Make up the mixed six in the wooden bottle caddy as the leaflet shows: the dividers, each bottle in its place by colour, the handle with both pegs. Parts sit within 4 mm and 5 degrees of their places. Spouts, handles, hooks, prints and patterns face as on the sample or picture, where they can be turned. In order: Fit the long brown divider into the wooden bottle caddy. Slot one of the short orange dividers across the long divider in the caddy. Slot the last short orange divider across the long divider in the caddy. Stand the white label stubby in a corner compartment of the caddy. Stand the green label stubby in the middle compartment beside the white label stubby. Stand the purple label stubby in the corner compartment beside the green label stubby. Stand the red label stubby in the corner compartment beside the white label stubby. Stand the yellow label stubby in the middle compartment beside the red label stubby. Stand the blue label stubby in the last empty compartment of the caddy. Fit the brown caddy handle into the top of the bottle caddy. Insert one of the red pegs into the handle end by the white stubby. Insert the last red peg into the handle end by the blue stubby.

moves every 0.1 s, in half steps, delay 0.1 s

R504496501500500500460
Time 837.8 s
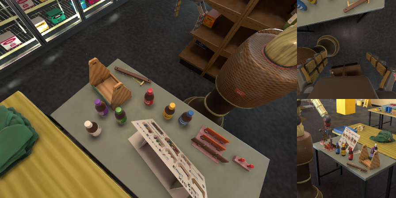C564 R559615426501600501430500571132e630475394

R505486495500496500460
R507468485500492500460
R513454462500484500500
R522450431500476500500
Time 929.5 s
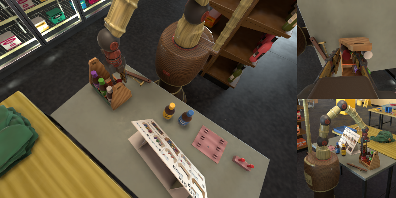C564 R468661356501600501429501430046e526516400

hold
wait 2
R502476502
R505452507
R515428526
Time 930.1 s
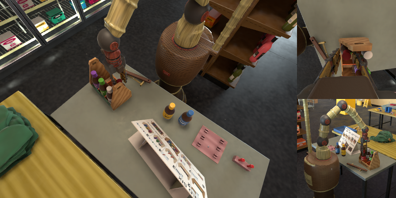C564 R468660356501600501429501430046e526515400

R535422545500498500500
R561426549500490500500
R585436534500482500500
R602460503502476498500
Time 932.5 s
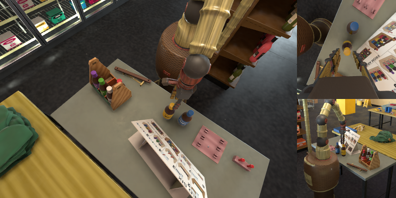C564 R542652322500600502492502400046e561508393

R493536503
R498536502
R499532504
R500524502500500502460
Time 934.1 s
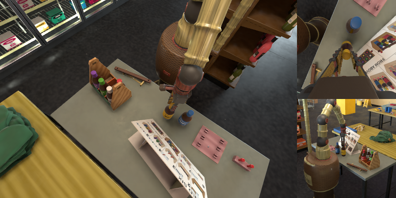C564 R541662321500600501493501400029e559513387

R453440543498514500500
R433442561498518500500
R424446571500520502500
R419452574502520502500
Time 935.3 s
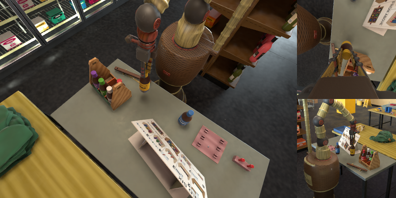C564 R501638358500600501457501410029e555501417

R409462565502520502500
R404466560500520502500
R400474551500520502500
R393490529502520502500
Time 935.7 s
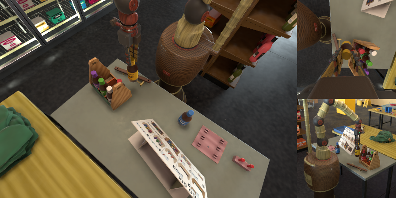C564 R484631371501600501445501417029e552500421

R392508506502520502500
R404526478500520502500
R426538465500518502500
R456538467500512502500
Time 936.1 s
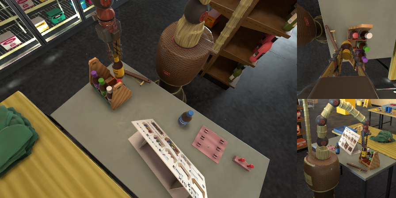C564 R463633374501600501433501425029e538504416

R479530477500506502500
R494512488
hold
R502492498500500500500
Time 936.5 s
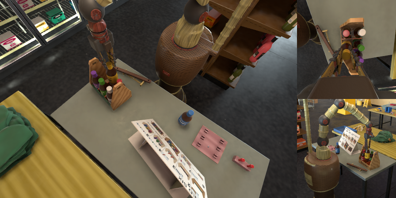C564 R456641369500600501429501429029e530509411

hold
hold
hold
hold
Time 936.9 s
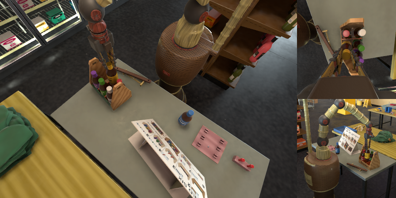C564 R456641369500600501429501429029e530509411

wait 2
R504506499
R502522498
R502536498
R502540500
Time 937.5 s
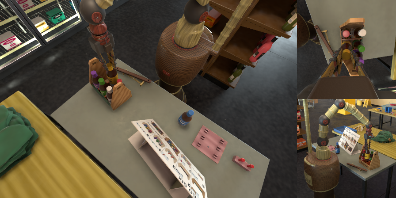C564 R456644369500600501429501429029e529510410

R502548500
R503556503
R503548503
R502534500500500500517
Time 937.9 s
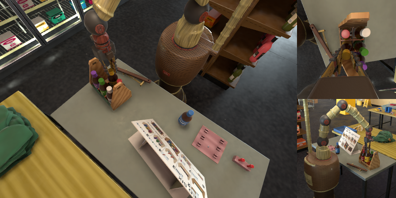C564 R456655369500600501429501429029e523514407

R502514500
hold
hold
R504498501
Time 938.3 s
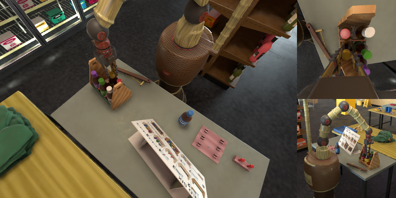C564 R456660369500600501429501429032e521516406

hold
hold
hold
hold
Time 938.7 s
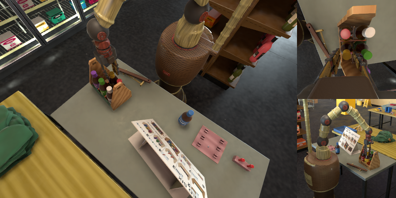C564 R456660369500600501429501429046e521517405

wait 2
R504476501
R506452499
R523424491
R545414482
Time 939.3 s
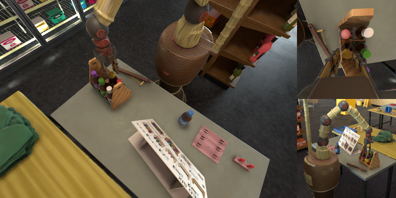C564 R456656368500600501429501429046e523515407

R567412468500498500500
R583424462
R596440456500496498500
R601450451
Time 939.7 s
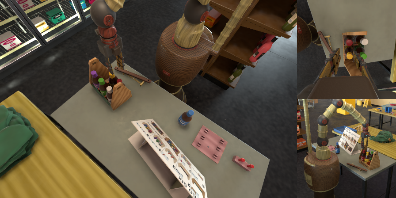C564 R468640363500600501430500429046e537507410

R604462450500496498500
R606472450
R608484449
R610496449500498498500
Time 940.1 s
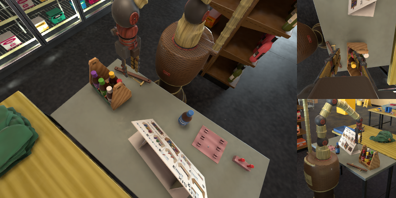C564 R485633354499600501431500427046e549502413

R608510449
R606520448498496498500
R604524448
R606526448499496496500
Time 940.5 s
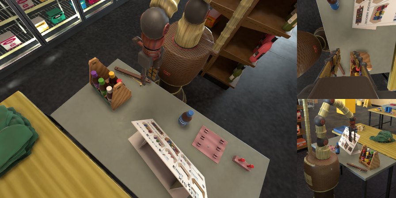C564 R509633341499600502432501426046e556502411

R606526450
R606528450
R604528450498498498500
R604528448
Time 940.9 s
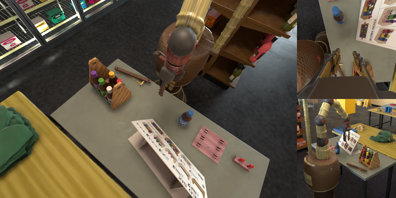C564 R530639330499600502434501425046e560503405

R604528448498496498500
R604530450
R599534453
R590534457498498498500
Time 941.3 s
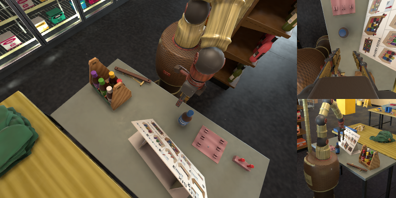C564 R551645319499600502435501424046e565506396

R567530468
R544524479
R520514492
R506504499
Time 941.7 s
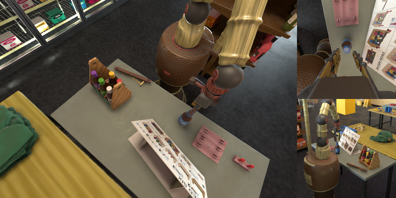C564 R565651312499600502436501423046e569510387

hold
hold
hold
hold
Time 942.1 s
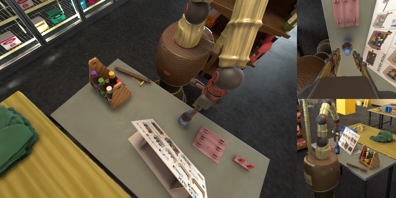C564 R566652311500600501436501423046e569510387

hold
R497498505
hold
hold
hold
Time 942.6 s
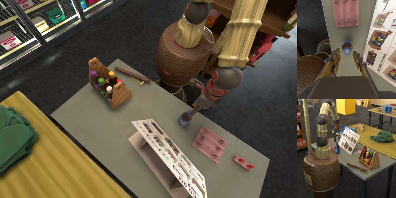C564 R566652311500600501436501423046e569511387

R498508502
R493522503500500502500
R493534503
R496536501
R499532504498500500500
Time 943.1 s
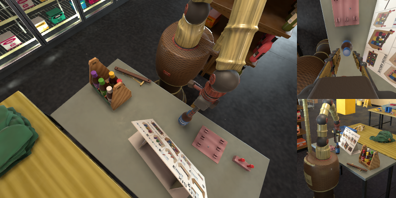C564 R565657311500600502436501423046e569512384

R499524504498500500460
R499512504498500500460
R500502502500500500460
R499498504500500500500
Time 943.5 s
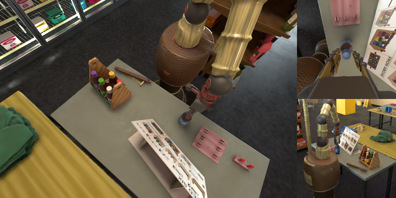C564 R565662311500600501436501423046e569515381

R501496504500500500460
R499496504500500500463
R500496502
hold
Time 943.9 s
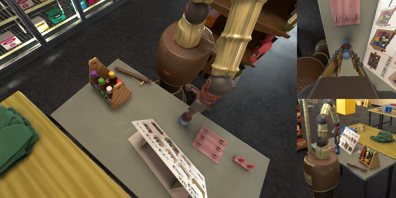C564 R565663311500600501436501423029e569515381

hold
hold
R499478504
R494462509
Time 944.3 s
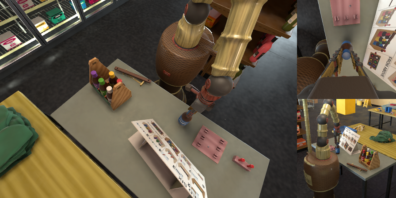C564 R565663311500600501436501423029e569515381

R478448526
R458446548
R440448566500502500500
R428452574
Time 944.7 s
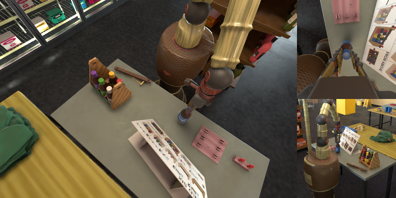C564 R561656316500600501436501423029e567510389

R424458579500502500500
R424460579500502502500
R424460579
R424460581502502502500
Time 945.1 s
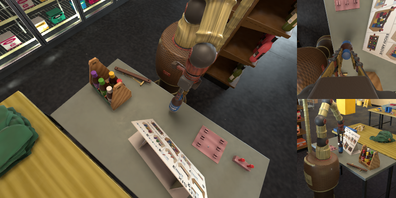C564 R546648331500600500435501424029e564504404

R422462581
R422464581502502500500
R422464581502502500500
R424464581500504502500
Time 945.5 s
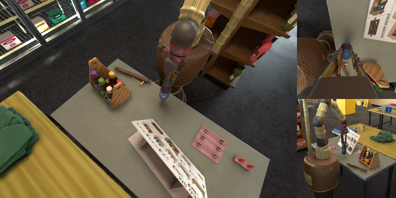C564 R531641347500600501434501425029e563501417

R424464581
R424464583502502502500
R420466580
R417468577502502502500
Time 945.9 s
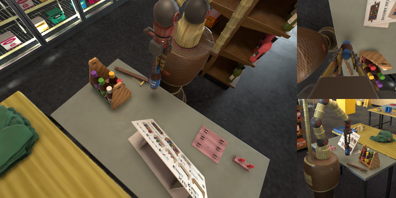C564 R516635364500600500432501426029e565499427

R413470574
R410472572502502502500
R405474566502502502500
R400478559
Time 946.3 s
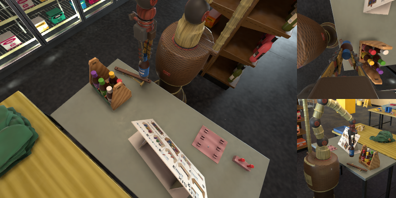C564 R500631379501600501432501427029e565498430

R397484548502502502500
R393490537502504502500
R386498521
R386506505500502502500
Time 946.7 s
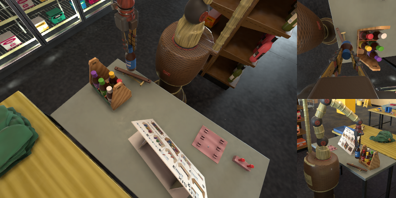C564 R480628389500600501430501428029e556499427

R390516487
R395524474500502502500
R406530462
R421532459500502502500
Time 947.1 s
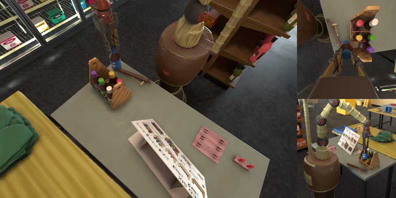C564 R458632388501600501429501429029e537504421

R446530467
R468522478
R488510489
hold
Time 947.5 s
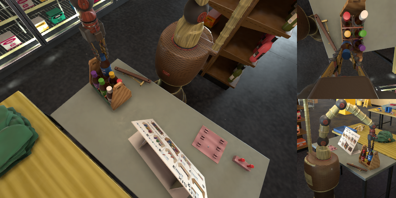C564 R445640382501600501429501430029e525510415

hold
hold
hold
hold
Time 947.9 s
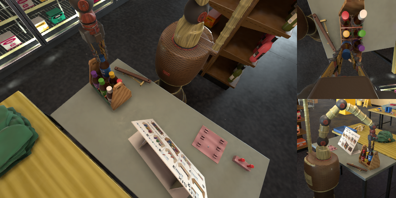C564 R444641381500600501429501430029e524511415

Re493494496
R506490499
R507490497
hold
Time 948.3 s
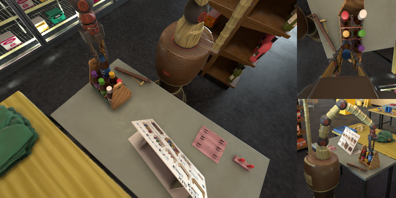C564 R444641381500600501429501430029e524510414

hold
hold
R499508504
R497522505
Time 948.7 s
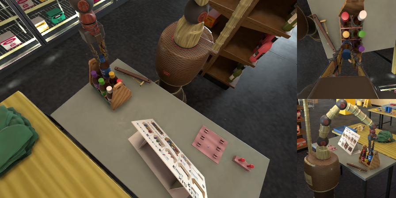C564 R445641381500600501429501430029e524510414

R499536506
R500540502
R504552501
R504556501502500500500
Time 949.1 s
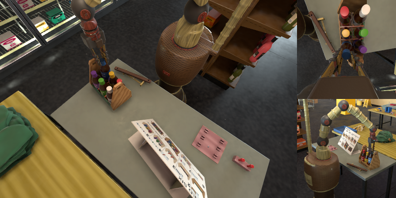C564 R444650382500600501429501430029e520513413

R504548501
R502534500500500500517
R502514500
R505504503
